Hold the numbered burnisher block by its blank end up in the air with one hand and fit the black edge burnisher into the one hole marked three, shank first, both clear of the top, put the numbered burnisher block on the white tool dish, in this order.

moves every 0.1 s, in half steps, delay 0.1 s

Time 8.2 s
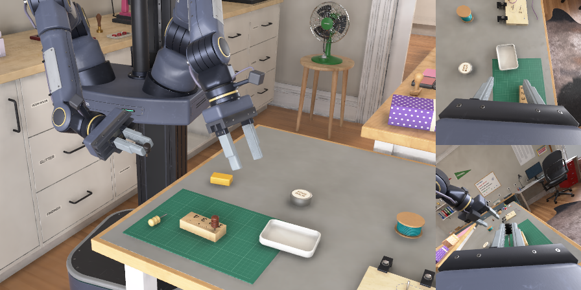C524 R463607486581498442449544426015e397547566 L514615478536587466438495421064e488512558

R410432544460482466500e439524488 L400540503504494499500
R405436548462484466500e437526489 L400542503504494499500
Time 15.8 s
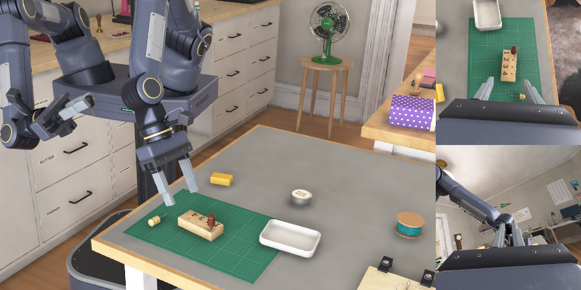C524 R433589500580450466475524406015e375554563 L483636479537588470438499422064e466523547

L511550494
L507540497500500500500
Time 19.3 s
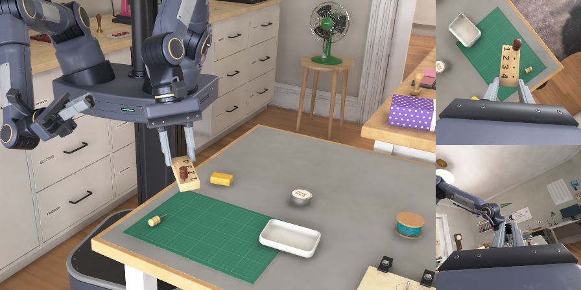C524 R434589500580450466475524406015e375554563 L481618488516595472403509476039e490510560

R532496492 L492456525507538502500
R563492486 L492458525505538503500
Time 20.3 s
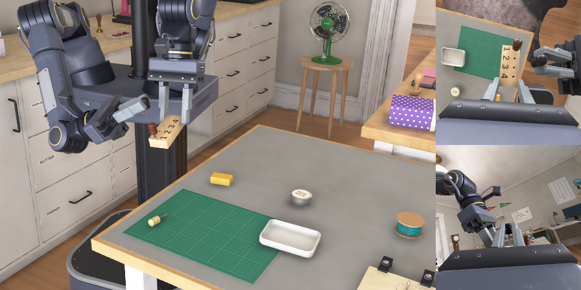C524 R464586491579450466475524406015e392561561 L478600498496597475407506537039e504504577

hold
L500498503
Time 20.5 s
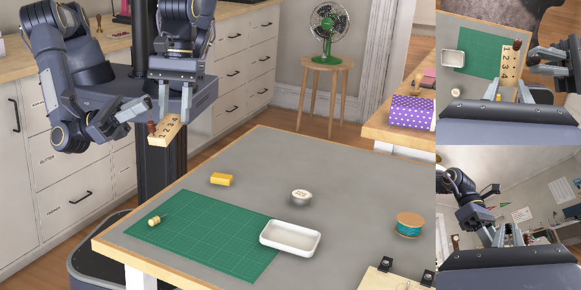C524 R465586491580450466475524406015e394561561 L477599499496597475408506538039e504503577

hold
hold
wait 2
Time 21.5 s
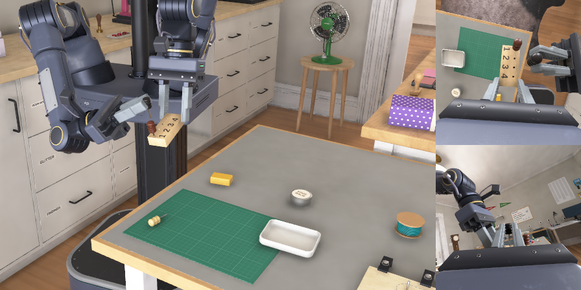C524 R465586491580450466475524406015e393561561 L477599499496597475408506538039e504503577

R517500499
R522500498
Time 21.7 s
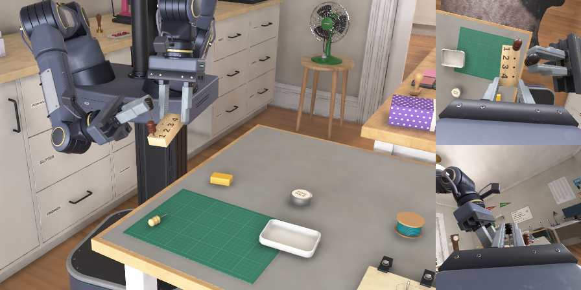C524 R466586490580450466475524406015e394561561 L477599499496597475408506538039e504503577

R522502498
R517502499
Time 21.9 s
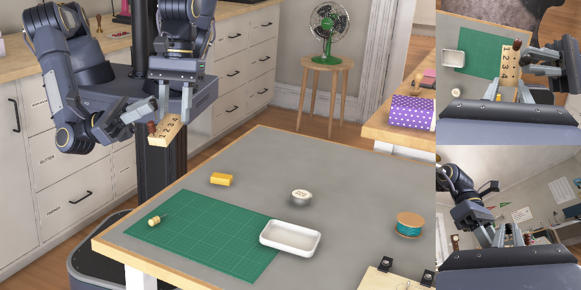C524 R468587490579450466475524406015e395562561 L477599499496597475408506538039e504503577

R508504501
R504502502
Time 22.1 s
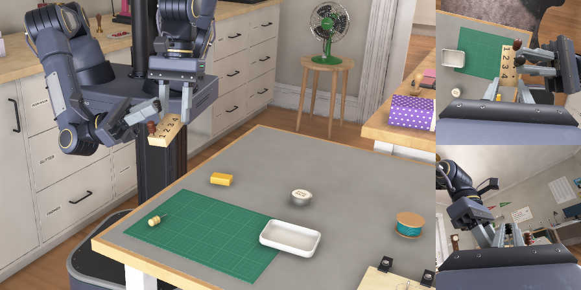C524 R470587489580450466475524406015e396564561 L477599499496597475408506538039e504503577

hold
hold
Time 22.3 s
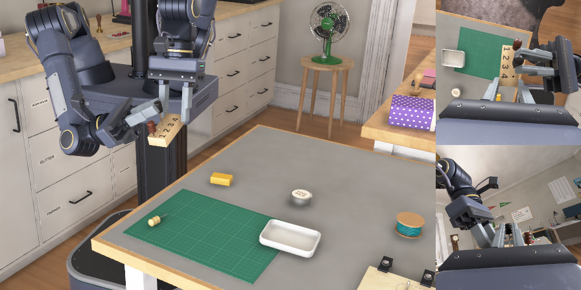C524 R470588489579450466475524406015e397564561 L477599499496597475408506538039e504503577

hold
R498500504499500498500
R499504506
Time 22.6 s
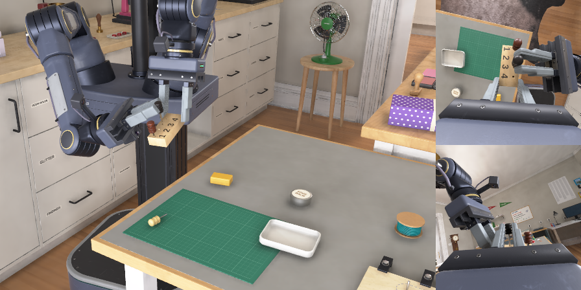C524 R471588489579450466475524406015e397564561 L477599499496597475408506538039e504503577

R499506506
R498504504
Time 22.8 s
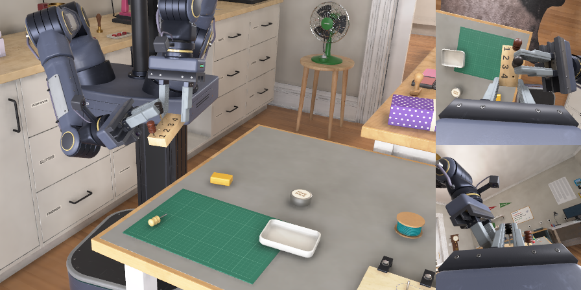C524 R471588490579449466475524406015e397565561 L477599499496597475408506538039e504503577

R498502504
R500502503
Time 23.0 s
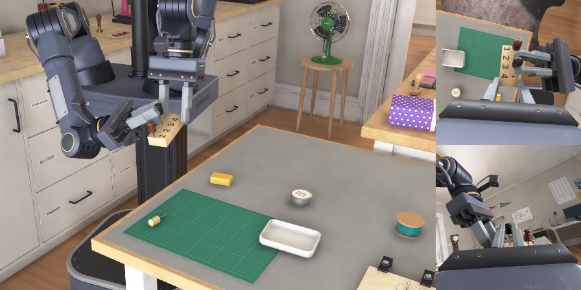C524 R471589490579449466475524406015e397565561 L477599499496597475408506538039e504503577

R501504504
hold
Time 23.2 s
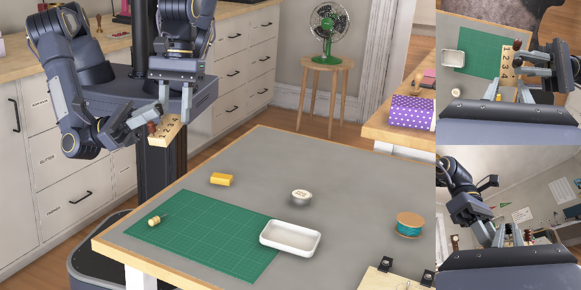C524 R471589490579449466475524406015e397566561 L477599499496597475408506538039e504504577

hold
hold
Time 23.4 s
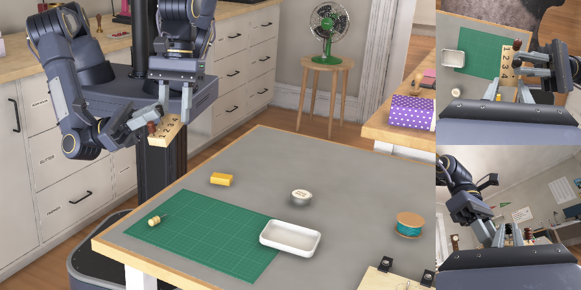C524 R471590490579449466475524406015e397566561 L477599499496597475408506538039e504503577

hold
R498502504
R498506504
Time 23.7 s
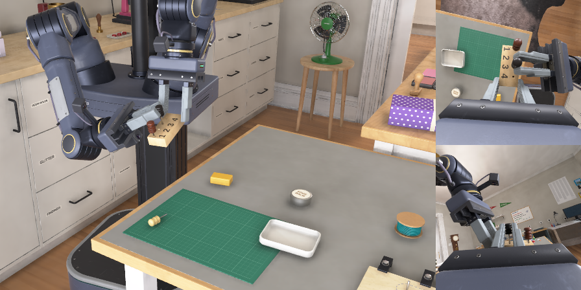C524 R471590490579449466475524406015e397566561 L477599499496597475408506538039e504503577

R499508506
R501508504
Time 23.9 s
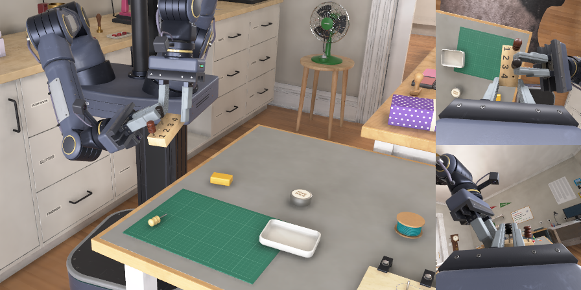C524 R471591490579449466475524406015e397567561 L477599499496597475408506538039e504504577

R501508504
hold
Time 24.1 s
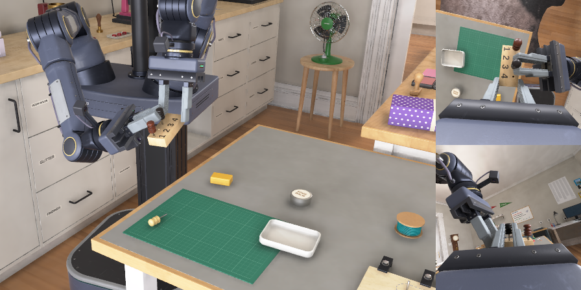C524 R471592490579449466475524406015e397568561 L477599499496597475408506538039e504504577

R498504504
R498504504
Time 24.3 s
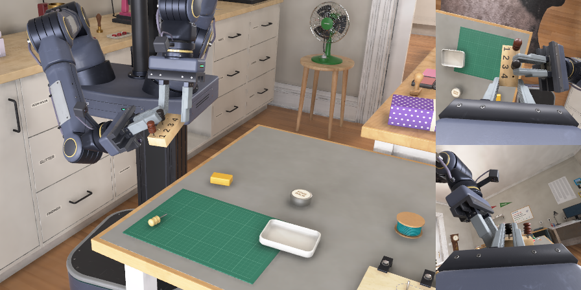C524 R471592490579449466475524406015e397568561 L477599499496597475408506538039e504504577

hold
hold
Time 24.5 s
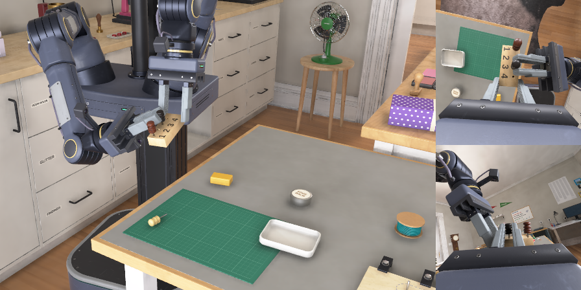C524 R471593491579449466475524406015e397569561 L477599499496597475408506538039e504504577

hold
R498498504500500500510
R498498504500500500505
L500496503
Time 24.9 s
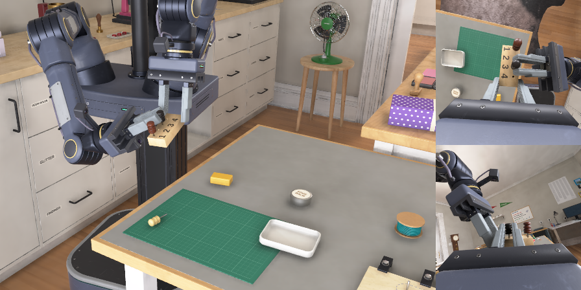C524 R471593491579449466475524406015e397569561 L477599499496597475408506538039e504504577

hold
hold
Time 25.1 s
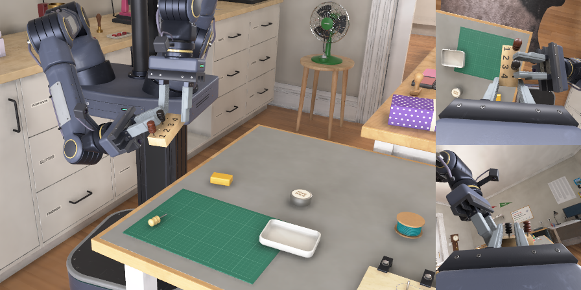C524 R471593491579449466475524406024e397569560 L477599499496597475408506538039e504503577

hold
R497498503
R493498503
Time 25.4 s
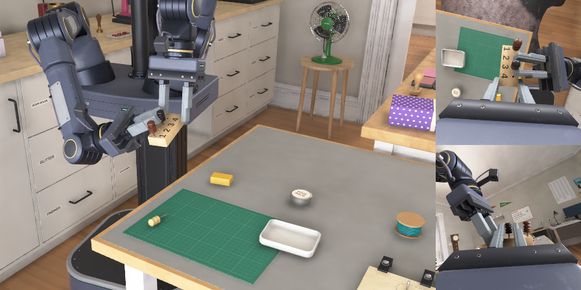C524 R471593491579449466475524406020e397569560 L478599499496597475408506538039e504503578

R484498505
R473496511
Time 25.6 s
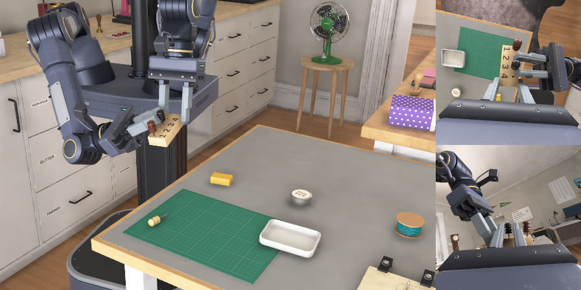C524 R471593491579449466475524406020e397569560 L478599499496597475408506538039e504503577

R457494514e479482499 L501500502500498500500
R440492518e470472501 L507504497500492500500
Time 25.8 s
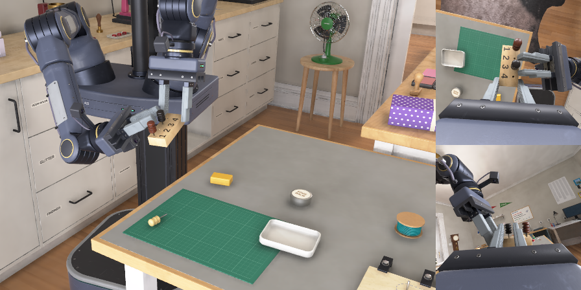C524 R468593491579449466475524406020e395567560 L478599499496597475408506538039e504503577

R433490518 L520510489500482500500
R433488518 L532518482499472498500
